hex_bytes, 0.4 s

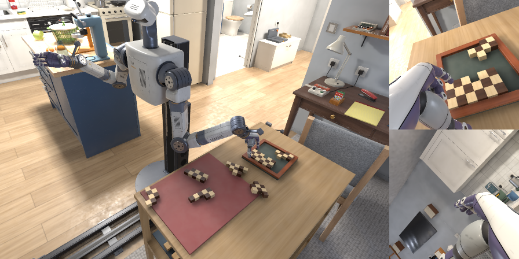R -674 420 1080, 30 -15 -94, -90 -37 -23, 96, tips 15 -12 123, 21 106 124, 4 106 125, -13 107 122, -28 104 102. L 350 800 907, 22 95 -20, -62 -3 -79, 55, tips 15 1 124, 15 -95 125, 7 -44 74, -10 -40 66, -22 -39 59. Base. Camera 883, 3 60 80, 100 -5 0

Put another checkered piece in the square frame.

8008008008008008000008008008008008008008008008008008008008008008006E2C357DF8118F157E6D3800800800800800800800800800800800800800800800800800800
